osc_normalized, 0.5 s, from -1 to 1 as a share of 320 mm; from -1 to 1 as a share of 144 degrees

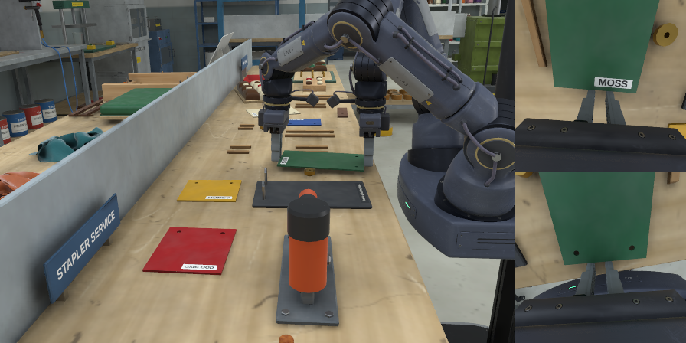R 263 -23 20, -2 0 -100, -11 -99 1, 16. L 489 -47 23, 3 0 -100, 11 99 0, 16. Base. Camera 419 1091 388, 10 -94 -34, -100 -10 -2

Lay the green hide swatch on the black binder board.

[0.009, -0.051, 0.173, -0.001, -0.001, 0.130, 0.72, -0.007, 0.165, 0.174, -0.002, 0.001, 0.129, 0.71, 0.000, 0.000, 0.000]
